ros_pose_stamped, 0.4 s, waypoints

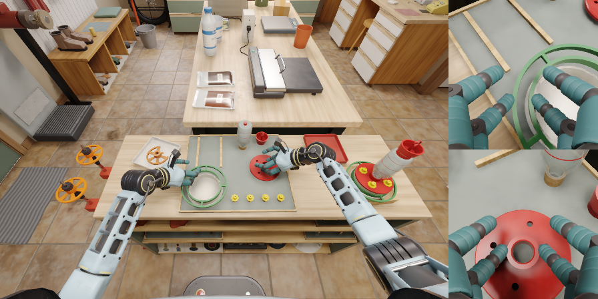R 550 -157 50, 36 62 -70, 87 -50 0, 54, tips 19 -35 131, 19 35 131, -19 24 133, -19 -25 133. L 495 124 73, 57 -46 -68, -59 -81 4, 40, tips 19 28 131, 19 -28 131, -19 -17 134, -19 17 134. Base. Head 0 53. Camera 127 0 685, 60 0 -80, 0 -100 0
right_pose: {position: {x: 0.5501, y: -0.1572, z: 0.0503}, orientation: {x: -0.799, y: -0.462, z: -0.334, w: 0.193}}
right_gripper: {position: 0.0536}
right_thumb: {thumb_x: 0.0186, thumb_y: -0.0348, thumb_z: 0.1312}
right_index: {index_x: 0.0186, index_y: 0.0350, index_z: 0.1308}
right_middle: {middle_x: -0.0186, middle_y: 0.0241, middle_z: 0.1327}
right_ring: {ring_x: -0.0186, ring_y: -0.0249, ring_z: 0.1328}
left_pose: {position: {x: 0.4952, y: 0.1236, z: 0.0732}, orientation: {x: 0.873, y: -0.278, z: 0.374, w: 0.143}}
left_gripper: {position: 0.0396}
left_thumb: {thumb_x: 0.0186, thumb_y: 0.0277, thumb_z: 0.1313}
left_index: {index_x: 0.0186, index_y: -0.0281, index_z: 0.1312}
left_middle: {middle_x: -0.0186, middle_y: -0.0168, middle_z: 0.1340}
left_ring: {ring_x: -0.0186, ring_y: 0.0167, ring_z: 0.1341}
base: {forward: 0.0000, left: 0.0000, turn_left: 0.000}
head: {pan: -0.001, tilt: 0.920}

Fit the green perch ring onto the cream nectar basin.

right_pose: {position: {x: 0.5504, y: -0.1573, z: 0.0499}, orientation: {x: -0.798, y: -0.462, z: -0.335, w: 0.193}}
right_gripper: {position: 0.0541}
right_thumb: {thumb_x: 0.0186, thumb_y: -0.0349, thumb_z: 0.1313}
right_index: {index_x: 0.0186, index_y: 0.0356, index_z: 0.1310}
right_middle: {middle_x: -0.0186, middle_y: 0.0102, middle_z: 0.1293}
right_ring: {ring_x: -0.0186, ring_y: -0.0119, ring_z: 0.1297}
left_pose: {position: {x: 0.4938, y: 0.1214, z: 0.0642}, orientation: {x: 0.868, y: -0.296, z: 0.387, w: 0.099}}
left_gripper: {position: 0.0399}
left_thumb: {thumb_x: 0.0186, thumb_y: 0.0278, thumb_z: 0.1313}
left_index: {index_x: 0.0186, index_y: -0.0283, index_z: 0.1315}
left_middle: {middle_x: -0.0186, middle_y: -0.0033, middle_z: 0.1294}
left_ring: {ring_x: -0.0186, ring_y: 0.0022, ring_z: 0.1294}
base: {forward: -0.0001, left: -0.0001, turn_left: 0.000}
